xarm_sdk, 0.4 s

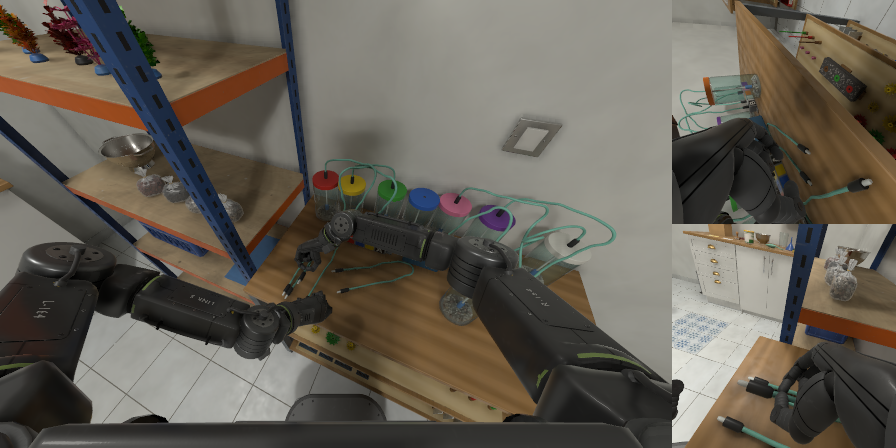R 462 88 89, -47 16 -87, 47 88 -9, 0, tips 15 33 90, 16 44 93, 5 38 53, -8 34 48, -18 34 43. L 370 58 91, 74 3 -67, 9 99 14, 16, tips 14 -19 91, 14 -59 92, 5 -36 62, -8 -34 56, -18 -33 50. Base. Head 0 49. Camera 133 1 671, 66 0 -75, 0 -100 0
right.set_servo_cartesian([462.5, 88.1, 89.4, -173.9, -29.0, 148.7])
right.set_gripper_position(0)
right.move_thumb(14.7, 32.8, 90.5)
right.move_index(15.9, 44.5, 92.8)
right.move_middle(5.0, 37.8, 53.1)
right.move_ring(-8.0, 34.4, 48.1)
right.move_little(-18.1, 34.3, 43.1)
left.set_servo_cartesian([369.7, 58.4, 90.6, 168.0, 46.9, 166.2])
left.set_gripper_position(168)
left.move_thumb(14.0, -19.2, 90.9)
left.move_index(13.9, -59.3, 91.6)
left.move_middle(5.2, -36.2, 62.2)
left.move_ring(-8.3, -33.9, 56.1)
left.move_little(-17.5, -32.9, 50.4)
base.move(0.0, 0.0, 0.0)
head.move(-0.1, 48.6)

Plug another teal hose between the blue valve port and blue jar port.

right.set_servo_cartesian([479.4, 80.5, 201.2, -183.6, -24.7, 138.2])
right.set_gripper_position(6)
right.move_thumb(19.7, 59.7, 66.5)
right.move_index(23.8, 17.0, 63.0)
right.move_middle(5.0, 37.8, 52.9)
right.move_ring(-9.0, 35.2, 47.3)
right.move_little(-17.8, 34.2, 42.9)
left.set_servo_cartesian([369.8, 58.4, 90.5, 168.0, 46.9, 166.2])
left.set_gripper_position(170)
left.move_index(13.2, -60.1, 91.3)
left.move_middle(5.2, -36.8, 62.2)
left.move_ring(-8.3, -34.0, 55.7)
left.move_little(-18.2, -33.3, 49.7)
base.move(-0.1, -0.2, 0.0)
head.move(0.1, 48.6)
